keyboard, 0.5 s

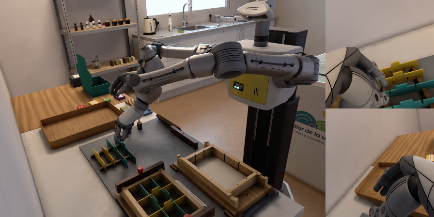R -255 427 1089, -54 57 -61, -75 0 66, 30, tips 15 28 134, 25 74 136, 7 74 136, -12 74 132. L -197 545 881, -20 97 17, 69 2 73, 12, tips 16 -37 134, 26 -65 136, 7 -65 135, -11 -43 71. Base. Camera 1449, -3 43 90, 100 6 0

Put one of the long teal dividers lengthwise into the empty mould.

L> a44 f27 w11 k3 e11 l4
